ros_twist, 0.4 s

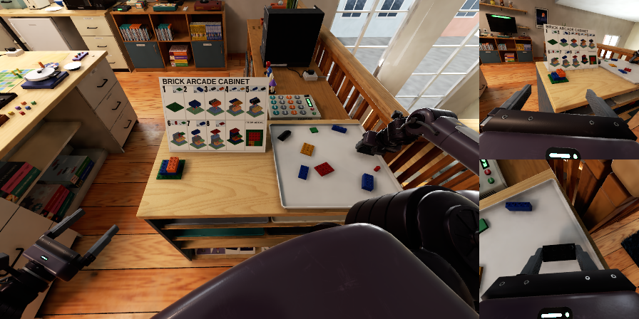R 288 -751 54, 31 -39 -87, -78 -62 0, 62. L 461 198 130, 60 -78 -19, -79 -61 0, 110. Base. Head -31 51. Camera 118 -41 611, 54 -32 -78, -51 -86 0

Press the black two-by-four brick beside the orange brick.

right_twist: {linear: {x: 0.093, y: 0.183, z: 0.067}, angular: {x: -0.01, y: 0.00, z: 0.52}}
right_gripper: {position: 0.052}
left_twist: {linear: {x: 0.000, y: 0.001, z: 0.000}, angular: {x: 0.00, y: 0.00, z: 0.00}}
left_gripper: {position: 0.110}
cmd_vel: {linear: {x: 0.000, y: 0.000}, angular: {z: 0.000}}
head: {pan: 0.00, tilt: 0.00}
